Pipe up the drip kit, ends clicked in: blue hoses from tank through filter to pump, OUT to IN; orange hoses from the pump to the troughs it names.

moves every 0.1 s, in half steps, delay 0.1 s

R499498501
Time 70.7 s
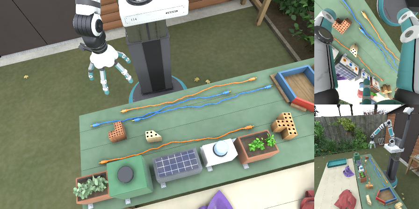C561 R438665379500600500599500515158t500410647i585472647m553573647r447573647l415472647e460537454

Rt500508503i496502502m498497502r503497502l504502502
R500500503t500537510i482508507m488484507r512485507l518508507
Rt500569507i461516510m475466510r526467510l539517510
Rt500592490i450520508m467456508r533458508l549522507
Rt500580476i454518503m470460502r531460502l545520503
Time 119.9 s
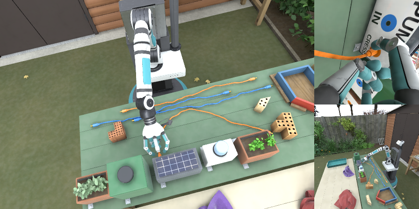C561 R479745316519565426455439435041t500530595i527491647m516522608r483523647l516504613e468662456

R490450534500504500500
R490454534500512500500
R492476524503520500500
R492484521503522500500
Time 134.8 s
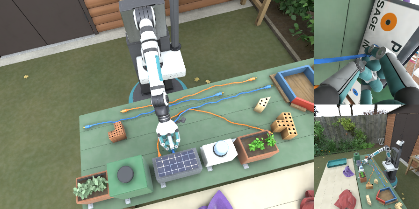C561 R496745319517565426455439436028t500530596i510494648m516522608r493506647l516504613e471662458

hold
Ri509497500r494508500
Ri510498500r495508500
Ri510499499r495508500
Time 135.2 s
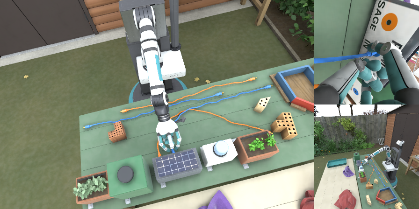C561 R496745320517565426455439435034t500530596i518491648m516522608r488514647l516504613e471662458

Ri507500499r496508500
R499498501
hold
hold
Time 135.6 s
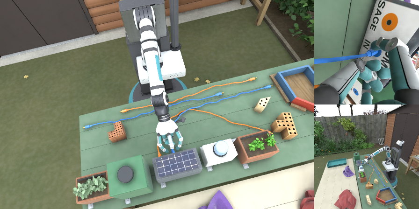C561 R496745320517565426455439435040t500530596i526491647m516522608r484522647l516504613e471662458

R499470517
R500446535500496500500
R510446548500484500500
R521462552500474500500
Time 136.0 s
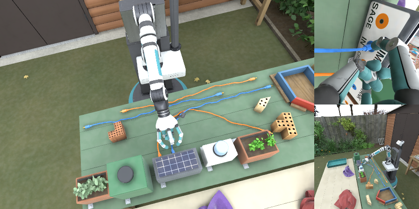C561 R497737326521565427458439433041t500530596i527491647m516522608r483523647l516504613e470660466

R532474555500468500500
R542486559499464499500
R548494560499464499500
R549498561501464499500
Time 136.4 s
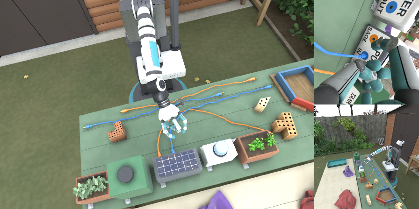C561 R505734337537564433474438426041t500530595i527491647m516522608r483523647l516504613e469659473

R549500561501462499500
R549498561500462500500
R550500560500462500500
R550500560501464499500
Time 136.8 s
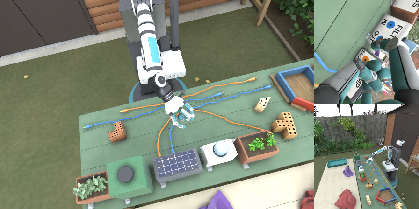C561 R519733352556565448498438422041t500530596i527491647m516522608r483523647l516504613e468659480

R549500561501464499500
R550500560500464500500
R550500560500462500500
R549500558501462499500
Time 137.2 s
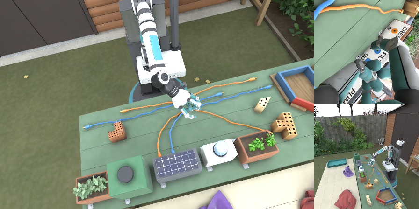C561 R529734364566565462517438423041t500530595i527491647m516522608r483523647l516504613e468659482

R549500558501464499500
R550500560501464499500
R550500560501464499500
R549500558500464500500
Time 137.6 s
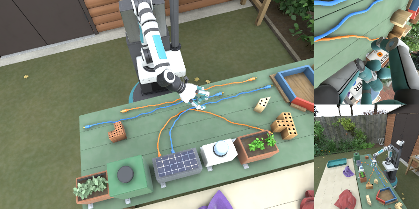C561 R541734378574565482537438430041t500530596i527491647m516522608r483523647l516504613e468659481

R550500560500462500500
R550500560501462499500
R551508557501464499500
R548520554499464499500
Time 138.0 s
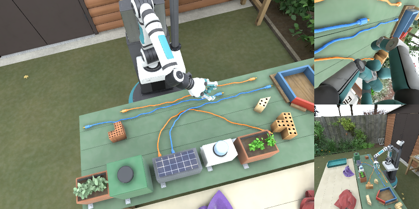C561 R553735391576565504555439443041t500530595i527491647m516522608r483523647l516504613e469659478

R536536541499468499500
R519550523501474499500
R507540510501484499500
hold
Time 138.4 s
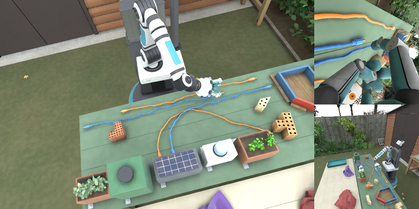C561 R560744399574564521566438457041t500530596i527491647m516522608r483523647l516504613e474660469

R497500503
hold
Ri497501500r502497500
Ri491503500r506492500
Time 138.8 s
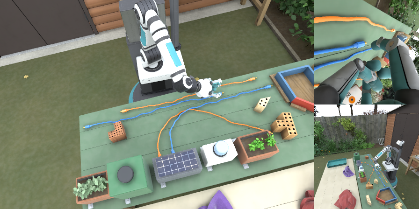C561 R560745399574564521566438457040t500530595i526491647m516522608r483522647l516504613e474660469

hold
hold
hold
hold
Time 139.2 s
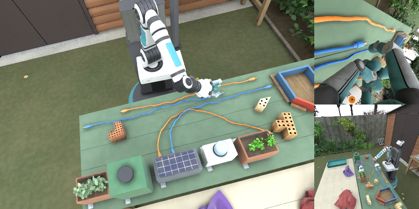C561 R560745399574564521566438457034t500530596i518494647m516522608r489515647l516504613e474660469

hold
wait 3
R506514497498500507500
R514528495497500511500
R517536495495500513500
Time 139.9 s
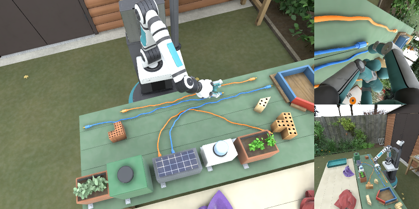C561 R561747399572567520568440458034t500530595i518494647m516522608r489515647l516504613e474660468

R514534495495502513500
R510530499
R504528499
R500520500
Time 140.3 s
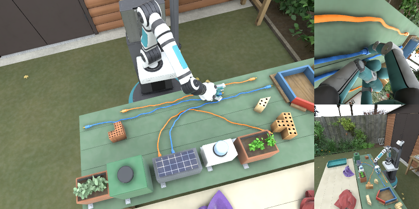C561 R565755398567572519572444459034t500530596i518494647m516522608r489515647l516504613e478661463

R499512501500500500500i499500500
Rr499500500
Rr498499499
Ri497498499r497498499
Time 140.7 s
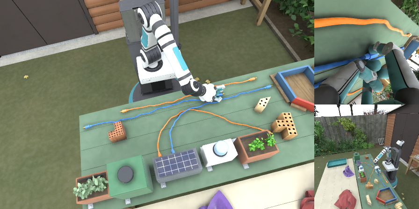C561 R564757398567572518571444459034t500530595i518496647m516522608r490516647l516504613e478661463

Ri496496499r496496499
Ri496495499r496495499
R500498500i496494499r496494500
R497478500
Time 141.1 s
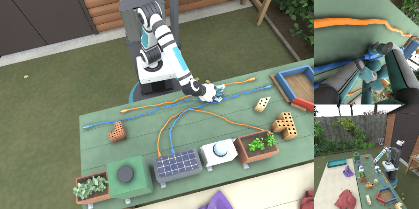C561 R565756398567572519571444459035t500530596i517495646m516522608r489515646l516504613e478661463

R497460500i501500500r501500501
R499452501
R497462503i503504501r503503500
R499480501
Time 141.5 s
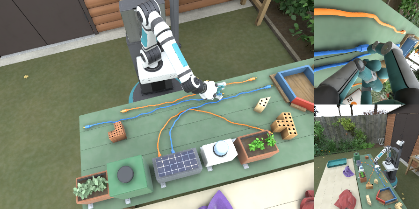C561 R565748398567572518572444459034t500530595i517494646m516522608r489514647l516504613e476660466

hold
R499498501
hold
R494502503500502500500
R486516502500506500500
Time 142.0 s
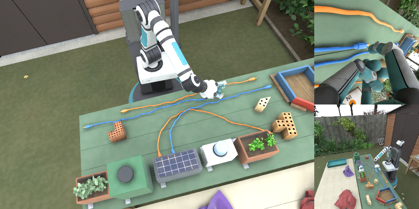C561 R565748398567572518572444458034t500530596i518495647m516522608r489514646l516504613e476660467

R482528501500510500500
R486530500
R493526501
R497518500
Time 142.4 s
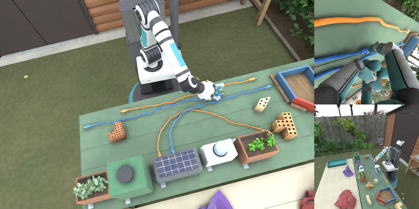C561 R562753398568572515570444455034t500530596i518495647m516522608r489514646l516504613e476660467

R499510501
hold
hold
Ri497500500r502497500
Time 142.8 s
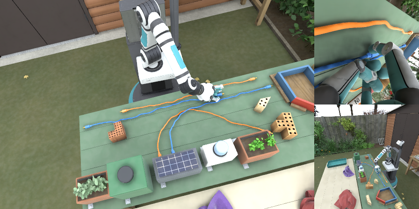C561 R562756398568572515570444455034t500530596i518495647m516522608r489514646l516504613e476660466

Ri489503498r507491498
hold
Ri488504496r507490496
Ri488504495r507491495
Ri486505493r509488493
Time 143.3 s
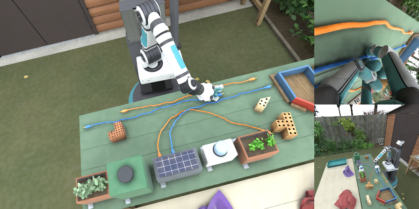C561 R562756398568572515570444455029t500530596i511496647m516522608r493508646l516504613e476660466

hold
Ri487506493r510489492
hold
Ri487507492
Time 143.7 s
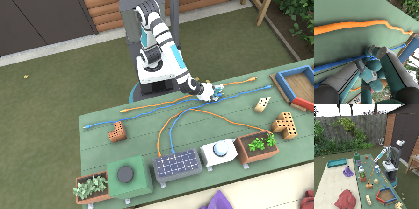C561 R562755398568572515570444455029t500530596i510495647m516522608r493507647l516504613e476660466

hold
hold
R499482501500502500500
R499458501500504500500
R499432501499510499500
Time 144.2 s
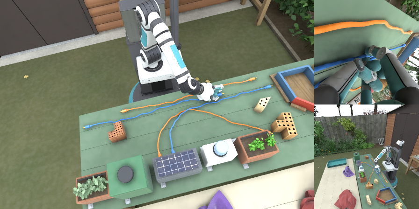C561 R562754398568572515569444454029t500530596i509495647m516522608r493507647l516504613e476660466

R501414504500520500500
R517406509500526500500
R532412511499526501500
R524444508500516500500
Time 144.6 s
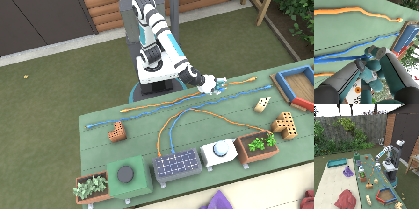C561 R565735399569572504561444444029t500530596i509495647m516522608r492507647l516504613e469659479

R507480502
hold
hold
hold
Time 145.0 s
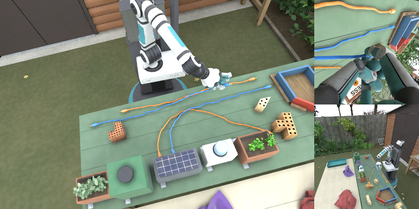C561 R567730399569572501559444441029t500530596i509495647m516522608r492507647l516504613e468659480

R541488511500512500500
R584478522499526501500
R604482529499530501500
R602492527500530500500
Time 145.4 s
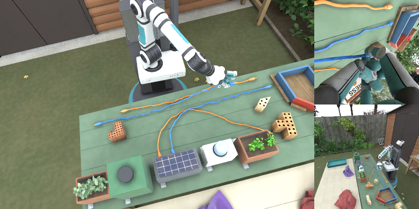C561 R576728401568573494554445436029t500530595i509495647m516522608r492507647l516504613e469659479

R601496526500528500500
R600494524499528499500
R600494524499528499500
R597494521500528497500
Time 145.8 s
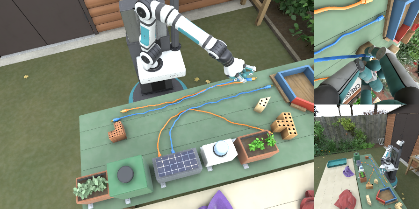C561 R602727406564573477537445425029t500530596i509495647m516522608r492507647l516504613e479660473

R557496490501528499500
R500496453501528499500
R453496432500530500500
R427496428500530500500
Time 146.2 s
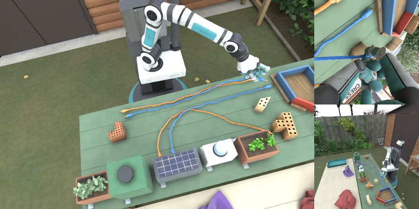C561 R611727403559573466522445419029t500530595i509495647m516522608r492507647l516504613e485661471

R419498431500528500500
R416498431500528500500
R416500431500530500500
R419498431500530500500
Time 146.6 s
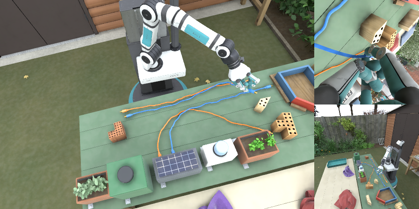C561 R592727385549573453502446416029t500530596i509495647m516522608r492507647l516504613e479660472

R419498431500530503500
R419498431500530503500
R417498432500530500500
R417498432500530500500
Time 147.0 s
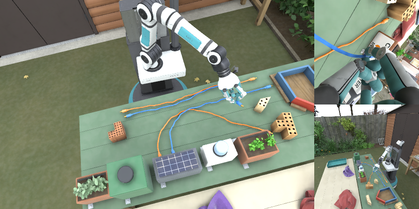C561 R576727371539574445486446417029t500530595i509495647m516522608r492507647l516504613e477660472

R420500430499530501500
R425504425499528501500
R439518423501528501500
R457534425501528501500
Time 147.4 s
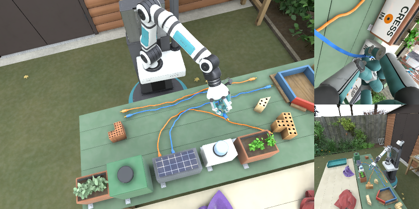C561 R557728353524574437466446423029t500530596i509495647m516522608r492507647l516504613e478660467

R479540437499520501500
R494538453499512501500
R501524475500506500500
hold
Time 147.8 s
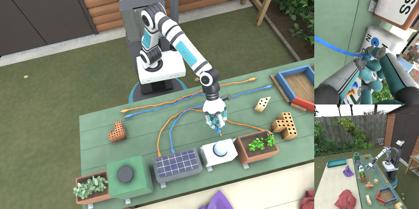C561 R553736341515575435457446428029t500530596i509495647m516522608r492507647l516504613e483663460

hold
hold
R500514494508502503500
R502530487518502505500
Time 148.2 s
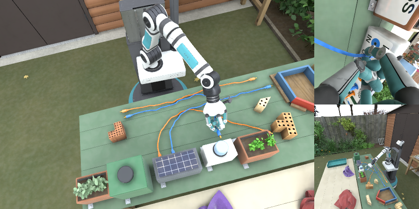C561 R553737340514575436456447428029t500530596i509495647m516522608r492507647l516504613e485664457

R503532486514500503500
R502522490
R499512493
R499506493
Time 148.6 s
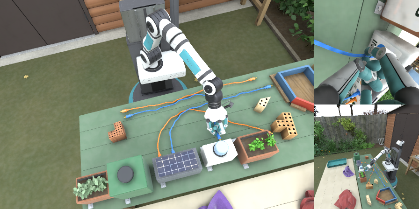C561 R554744337512581442457452424029t500530596i509495647m516522608r492507647l516504613e488666452

R502500493
R502498493
R500496492
R499496490
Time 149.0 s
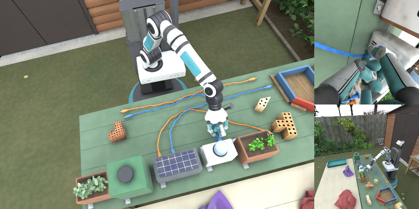C561 R554745335512580442457452424029t500530595i508495647m516522608r492506647l516504613e489666451

R500494489489500497500
R500494489479500495500
R500494492485500495500
hold
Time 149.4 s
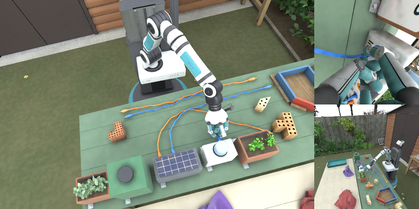C561 R555744333514576436456447427029t500530596i506491647m516522608r490503646l516504613e489666452

hold
hold
R500496492490500498500
R499498487480500497500
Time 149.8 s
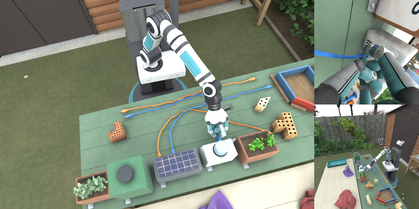C561 R555744333514574434455446429029t500530595i506490646m516522608r489502646l516504613e488666452

R499498487478500494500
R500496486479500495500
R502494482483500497500
R504496477487500495500i493515494
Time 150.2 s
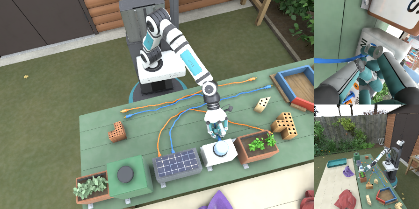C561 R555743331516563424454437438030t500530596i504487645m516522608r487500645l516504613e488665454

R502496476i493515494
R502496476
R502498476
R502500479
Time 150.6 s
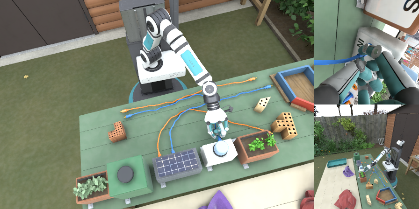C561 R555743329517561423453436439032t500530595i502485644m516522608r486498644l516504613e488666453

R500498486
R500494486
hold
hold
R499498493
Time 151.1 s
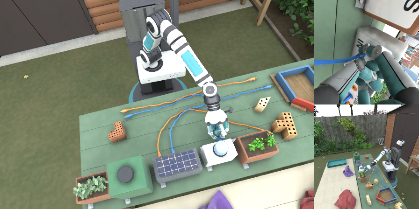C561 R555743329517561423453436439032t500530596i502485644m516522608r486497644l516504613e489666453

R496502501500500500500
R494506508503500500500
R495506513503500500500
R495504513504500502500i490512492r513494492
